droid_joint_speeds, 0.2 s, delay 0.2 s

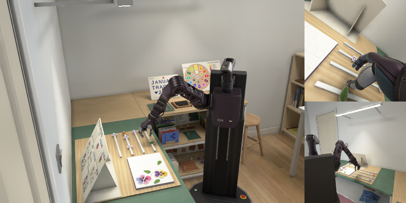R joints 132 18 113 133 -47 -39 -109, 240 -495 902, 3 7 -100, 33 -94 -6, 37, tips 13 15 105, 20 65 105, 5 64 105, -8 34 55, -18 33 50. Torso joints 593. Base. Camera 1783 -24 1819, -89 -24 -39, -25 97 -3

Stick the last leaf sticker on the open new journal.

[-0.01, 0.55, -0.22, -0.14, -0.57, -0.85, -1.12, 0.54, 0.000, 0.000, 0.000, 0.000, 0.000, 0.000, 0.000, 0.000, 0.000, 0.000, 0.000, 0.000, 0.000, 0.000, 0.000, 0.002, 0.000, 0.000, 0.00]
